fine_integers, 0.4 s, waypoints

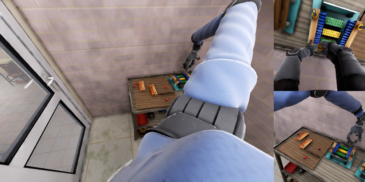R 343 -1157 175, 0 1 -100, 44 90 1, 8, tips 0 -16 176, 15 14 178, -15 15 178. Base. Head -46 44. Camera 109 -71 735, 49 -51 -71, -72 -69 0
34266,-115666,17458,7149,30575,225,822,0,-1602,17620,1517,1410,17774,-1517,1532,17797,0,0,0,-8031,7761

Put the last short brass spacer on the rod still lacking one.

32868,-119541,17993,7151,30564,55,0,0,-792,17305,1517,820,17571,-1517,810,17518,-3,0,4,-8027,7759
